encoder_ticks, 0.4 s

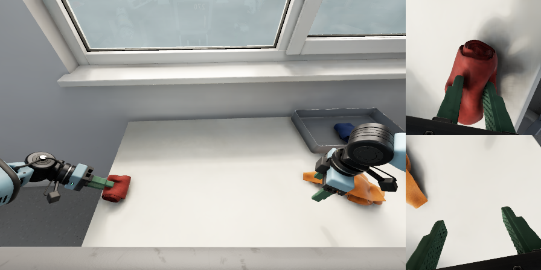R joints 110 74 -109 123 80 -75 -10, 372 -356 902, 0 0 -100, -87 49 0, 70. L joints 74 69 -90 83 -41 56 -16, 418 353 804, 1 -74 -67, -3 67 -74, 25. Torso joints 464. Base. Head 0 48. Camera 156 0 1380, 67 0 -74, 0 -100 0
3303,2892,808,3450,2960,1195,1929,70,2894,2831,1026,2987,1580,2690,1866,25,464,0,0,2048,2048,2594

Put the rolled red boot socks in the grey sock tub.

3303,2892,808,3450,2960,1195,1929,70,2898,2835,1027,2993,1579,2692,1870,30,464,0,0,2048,2048,2593
